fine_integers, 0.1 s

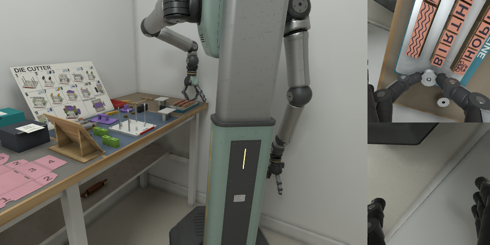R 151 -334 433, 1 -5 -100, 99 11 0, 126, tips 0 -75 145, 23 74 147, 0 74 147, -23 74 147. L 493 108 859, -1 1 -100, 31 95 1, 18, tips 0 19 144, 23 -90 139, 0 -17 146, -23 -89 140. Base. Camera -908 322 1207, 93 -11 -34, -11 -99 2
15058,-33351,43343,20746,23069,-531,12610,0,-7538,14505,2303,7372,14671,0,7371,14671,-2303,7371,14671,49286,10843,85875,-4986,-30929,-209,1846,0,1931,14409,2303,-8955,13950,0,-1685,14565,-2303,-8911,13975,0,0,0

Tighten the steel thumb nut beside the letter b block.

15044,-33349,43349,20745,23068,-547,12610,0,-7528,14510,2303,7360,14675,0,7360,14675,-2303,7360,14675,49280,10861,85866,-12790,-28551,-145,346,0,1297,14215,2303,-8595,14203,0,-408,14094,-2303,-8536,14151,-15,-4,-2
